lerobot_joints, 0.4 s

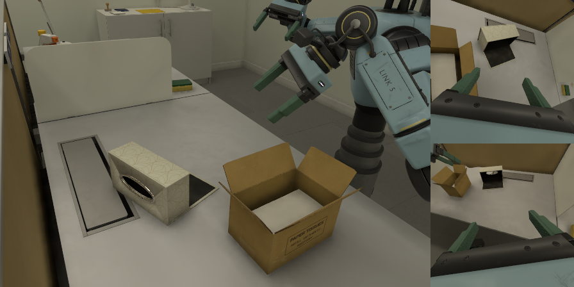R joints 72 37 -45 133 -103 75 16, 370 -18 1049, 36 74 -56, 93 -35 14, 110. L joints -20 62 62 138 74 -98 -126, 320 467 996, 69 9 -72, 43 -85 30, 92. Torso joints 157. Camera 270 1095 1244, 21 -84 -50, -96 -26 3
{"right_j1.pos": 72.2, "right_j2.pos": 36.7, "right_j3.pos": -45.0, "right_j4.pos": 132.7, "right_j5.pos": -102.6, "right_j6.pos": 74.6, "right_j7.pos": 16.5, "right_grip.pos": 100, "left_j1.pos": -20.2, "left_j2.pos": 62.0, "left_j3.pos": 62.4, "left_j4.pos": 138.4, "left_j5.pos": 73.9, "left_j6.pos": -98.0, "left_j7.pos": -126.3, "left_grip.pos": 84, "t1.pos": 156.8}

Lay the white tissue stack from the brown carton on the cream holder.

{"right_j1.pos": 72.4, "right_j2.pos": 36.6, "right_j3.pos": -45.0, "right_j4.pos": 132.6, "right_j5.pos": -102.6, "right_j6.pos": 74.7, "right_j7.pos": 16.5, "right_grip.pos": 100, "left_j1.pos": -38.2, "left_j2.pos": 63.7, "left_j3.pos": 76.3, "left_j4.pos": 129.3, "left_j5.pos": 75.1, "left_j6.pos": -104.6, "left_j7.pos": -129.8, "left_grip.pos": 73, "t1.pos": 156.0}
